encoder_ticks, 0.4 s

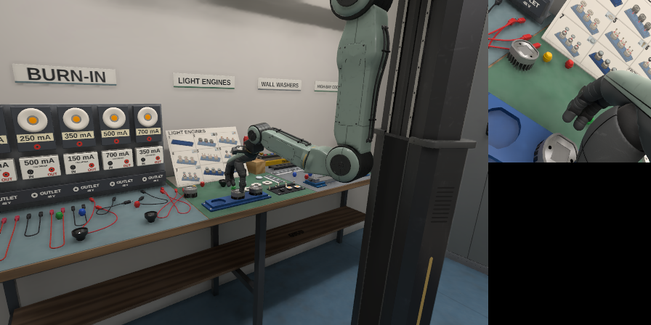R joints 50 -8 111 -7 -66 12, 365 -348 869, 1 0 -100, 48 -88 1, 63, tips 19 15 149, 31 97 150, 9 97 150, -13 49 79. Torso joints 750. Base. Camera 400 723 1233, -6 -97 -24, -100 6 2
2621,1961,3309,1971,1292,2184,63,19,15,149,31,97,150,9,97,150,-13,49,79,750,0,0,2048

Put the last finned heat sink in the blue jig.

2524,2076,3224,1862,1228,2361,68,19,12,149,31,99,150,9,99,150,-13,49,79,750,0,0,2048
